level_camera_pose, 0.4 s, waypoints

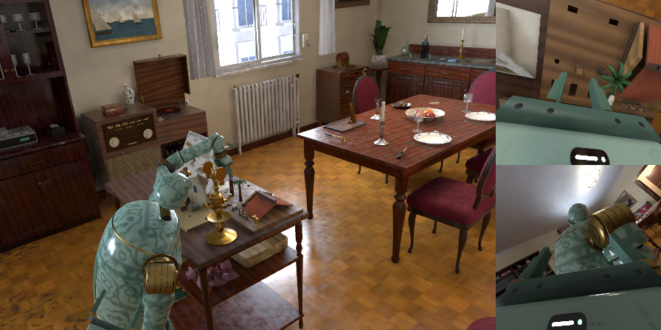R -453 863 1045, 33 -51 79, 86 51 -3, 110. L -167 898 2065, 20 97 15, 60 0 -80, 42. Base. Camera 1814, -3 38 92, 100 7 0
R387716511533449579586551497110 L458724766520597515560500420042 B500500500

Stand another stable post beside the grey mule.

L461739769521597515560499420042
